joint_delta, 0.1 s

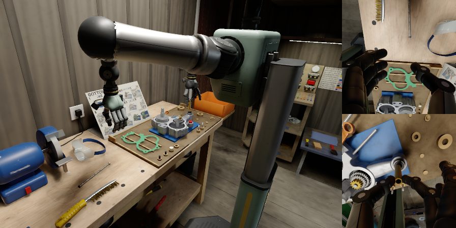R joints 104 51 -118 118 -71 -1 -100, 448 -264 192, 0 -1 -100, -25 -97 1, 9, tips 0 -15 145, 23 78 145, 0 12 147, -23 79 145. L joints 113 66 -121 115 -77 5 -43, 450 370 232, -1 0 -100, 100 -1 -1, 42, tips 0 31 144, 23 -30 146, 0 -29 146, -23 -29 146. Torso joints 918. Base. Camera -198 833 632, 54 -74 -40, -80 -60 4

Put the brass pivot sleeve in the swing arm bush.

R488504494506509487500491t500513494i500500500m500481491r500500500 L500499500499499501500501t500501500i500500500m500500500r500500500 B500500500
